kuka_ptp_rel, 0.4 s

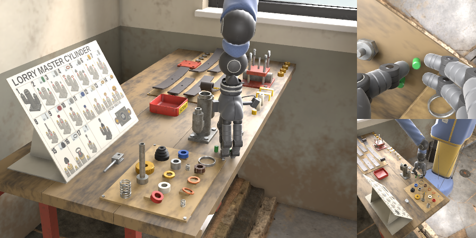R joints 107 20 -124 113 -59 3 79, 658 -46 16, 0 -1 -100, -18 98 -1, 20, tips 0 -22 177, 15 20 178, -15 20 178. Torso joints 684. Base. Camera 775 1106 629, 2 -91 -41, -100 -3 2

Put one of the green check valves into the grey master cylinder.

PTP_REL {A1 0.34, A2 0.13, A3 0.25, A4 0.32, A5 -0.24, A6 0.26, A7 0.19}
GRIP(8.0)
SET_thumb({thumb_x 0.0, thumb_y 7.4, thumb_z -0.1})
SET_index({index_x 0.0, index_y -6.8, index_z -0.4})
SET_middle({middle_x 0.0, middle_y -6.9, middle_z -0.4})
